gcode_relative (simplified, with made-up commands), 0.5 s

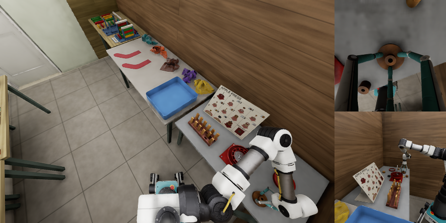R 10 -654 29, 0 0 -100, -92 38 0, 50, tips 0 -31 199, 27 16 199, -27 16 199. Base. Camera 113 -14 1049, 52 -1 -85, -3 -100 -1

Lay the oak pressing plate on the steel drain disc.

G91 G1 X0.0 Y0.0 Z0.0 A0.0 B0.0 C0.0 S35.2
M100 (thumb) 0.0 7.6 0.0
M100 (index) -7.3 -4.4 0.0
M100 (middle) 7.2 -4.8 0.0
